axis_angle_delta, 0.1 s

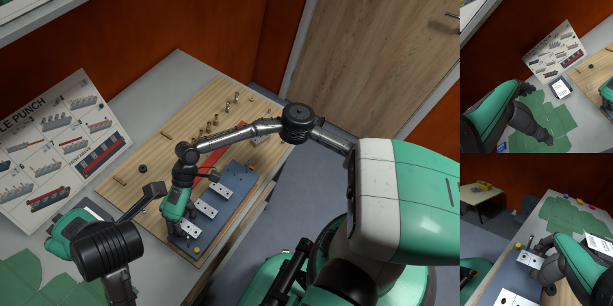R 455 132 917, -35 2 -94, 1 100 2, 25, tips 15 26 124, 23 66 126, 6 66 125, -10 43 56, -22 42 51. L 491 339 1221, 0 0 -100, -100 0 0, 96, tips 15 12 123, 21 -106 124, 4 -106 125, -13 -107 122, -28 -104 102. Base. Camera 228 393 1813, 25 -50 -83, -83 -55 8

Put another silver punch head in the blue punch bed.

right position: 0.0 0.0 -0.7; gripper: 1.0; thumb: 0.2 2.1 -0.7; index: -0.1 -1.2 -0.3; middle: 0.0 -1.1 -0.4; ring: 0.0 0.0 0.0; little: 0.1 -0.1 0.1
left position: 0.0 0.0 0.0
base: 0.0 0.0 0.0
